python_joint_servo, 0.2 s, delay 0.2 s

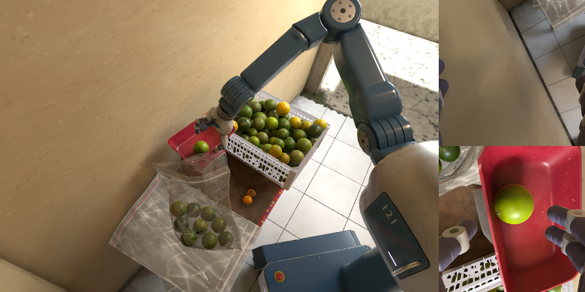R joints 166 56 117 -85 -51 94, 508 -430 264, 31 -15 -94, 48 -83 29, 70, tips 0 -45 146, 12 43 147, -12 43 147. L joints 172 7 89 9 -62 8, 570 212 533, 34 -24 -91, -93 -26 -28, 126, tips 0 75 145, 12 -74 147, -12 -74 147. Torso joints 623. Camera 604 135 960, -14 -60 -79, -98 18 4
right.servo_j([2.906, 0.971, 2.037, -1.478, -0.885, 1.646])
right.gripper.move(0.070)
right.move_thumb(0.000, -0.045, 0.146)
right.move_index(0.012, 0.043, 0.147)
right.move_middle(-0.012, 0.043, 0.147)
left.servo_j([2.996, 0.119, 1.556, 0.153, -1.081, 0.134])
left.gripper.move(0.126)
left.move_thumb(0.000, 0.075, 0.145)
left.move_index(0.012, -0.074, 0.147)
left.move_middle(-0.012, -0.074, 0.147)
torso.move(0.623)

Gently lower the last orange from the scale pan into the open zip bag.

right.servo_j([2.709, 0.908, 1.968, -1.522, -0.710, 1.696])
left.servo_j([2.997, 0.120, 1.558, 0.153, -1.081, 0.134])
